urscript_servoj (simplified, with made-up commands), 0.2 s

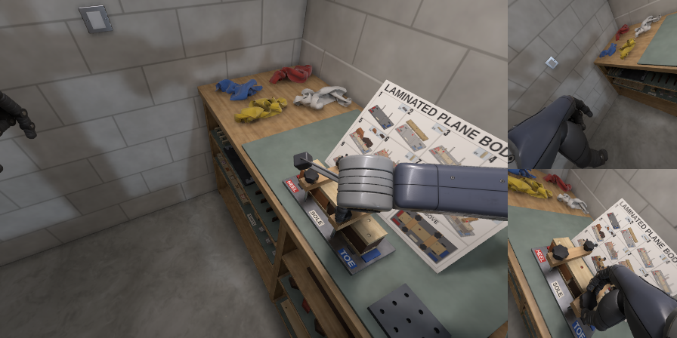R joints 47 97 -94 124 60 -98 114, 419 -201 144, 0 0 -100, 80 -60 0, 31, tips 15 23 125, 24 69 125, 6 69 126, -10 40 66, -21 39 60. L joints 89 97 -49 103 95 -92 18, 402 383 342, 0 0 -100, -100 0 0, 44, tips 15 -6 124, 15 -87 125, 6 -44 74, -10 -40 66, -21 -39 59. Torso joints 590. Base. Head 0 46. Camera 113 1 592, 69 0 -72, 0 -100 0
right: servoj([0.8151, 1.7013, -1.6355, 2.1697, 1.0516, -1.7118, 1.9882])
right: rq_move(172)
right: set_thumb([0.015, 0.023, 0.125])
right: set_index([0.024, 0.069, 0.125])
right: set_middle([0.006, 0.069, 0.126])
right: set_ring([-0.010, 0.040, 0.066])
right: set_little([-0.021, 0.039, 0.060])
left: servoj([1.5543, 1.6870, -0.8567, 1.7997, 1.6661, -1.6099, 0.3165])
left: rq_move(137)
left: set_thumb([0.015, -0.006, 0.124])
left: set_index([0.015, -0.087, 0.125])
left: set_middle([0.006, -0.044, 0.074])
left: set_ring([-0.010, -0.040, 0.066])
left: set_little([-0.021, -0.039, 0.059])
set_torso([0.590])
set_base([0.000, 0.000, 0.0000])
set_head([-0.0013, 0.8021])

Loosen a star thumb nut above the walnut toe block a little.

right: servoj([0.8663, 1.7029, -1.6328, 2.2008, 1.0250, -1.6433, 1.8885])
right: rq_move(222)
right: set_thumb([0.021, 0.070, 0.101])
right: set_index([0.021, 0.045, 0.116])
right: set_middle([0.005, 0.046, 0.114])
right: set_ring([-0.010, 0.040, 0.063])
right: set_little([-0.021, 0.039, 0.057])
left: servoj([1.5549, 1.6873, -0.8557, 1.8004, 1.6668, -1.6104, 0.3169])
left: set_index([0.015, -0.087, 0.126])
left: set_ring([-0.010, -0.040, 0.065])
set_base([0.000, 0.000, 0.0002])
